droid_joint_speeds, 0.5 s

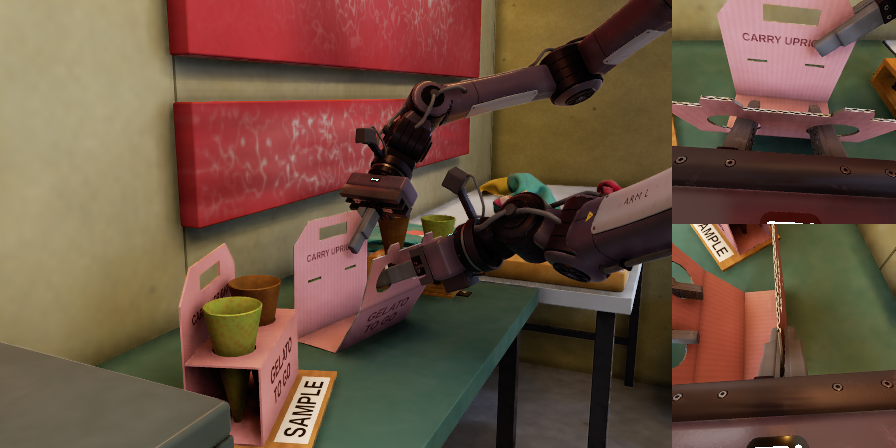R joints 48 39 -64 78 -45 1 -138, 587 -75 118, 29 64 -71, 92 -40 2, 1. L joints 22 35 -79 99 34 -30 -141, 506 12 98, 84 -36 -41, -39 -92 0, 47. Torso joints 781. Base. Camera 354 840 334, 27 -94 -19, -96 -27 -1

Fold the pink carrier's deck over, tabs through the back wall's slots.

[0.00, -0.01, 0.00, -0.01, 0.00, 0.01, 0.00, 1.00, 0.12, -0.13, 0.44, -0.01, -1.19, -0.62, 0.53, 0.65, 0.000, 0.000, 0.000, 0.000]
